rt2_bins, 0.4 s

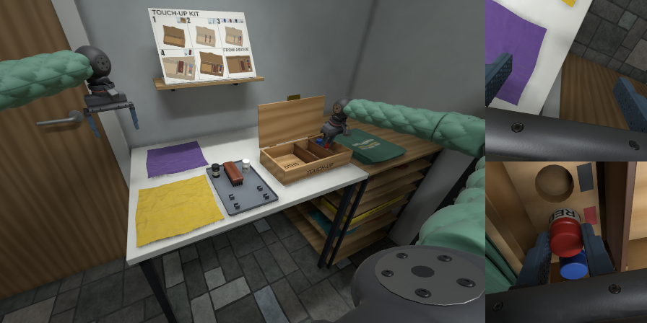R 615 -908 58, 21 -4 -98, 16 99 0, 33. L 904 -66 247, 0 0 -100, 0 100 0, 110. Base. Head -35 32. Camera 135 -58 521, 69 -48 -54, -57 -82 0

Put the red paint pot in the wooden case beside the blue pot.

0 128 128 128 128 128 127 145 128 128 128 128 128 128 0 128 128 128 128 128
